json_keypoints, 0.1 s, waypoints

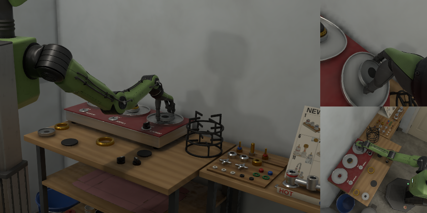R 719 -358 904, 4 -10 -99, 94 -32 7, 91, tips 15 -5 125, 24 102 126, 6 101 126, -10 43 56. Base. Camera -1132 -932 1559, 91 29 -30, 31 -95 2
{"arm": {"points": [713.9, -345.3, 1023.6, 666.4, -340.1, 900.4, 771.1, -375.5, 908.3], "thumb": [15.5, -4.7, 124.7], "index": [24.1, 101.5, 125.7], "middle": [6.4, 100.6, 125.8], "ring": [-9.9, 43.3, 56.0]}, "base": [0.0, 0.0, 0.000]}

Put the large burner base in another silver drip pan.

{"arm": {"points": [713.9, -345.7, 1022.6, 664.1, -339.4, 899.2, 773.7, -376.4, 907.5], "thumb": [15.4, -9.2, 124.4], "index": [24.1, 103.5, 124.7], "middle": [6.4, 105.0, 125.7]}}
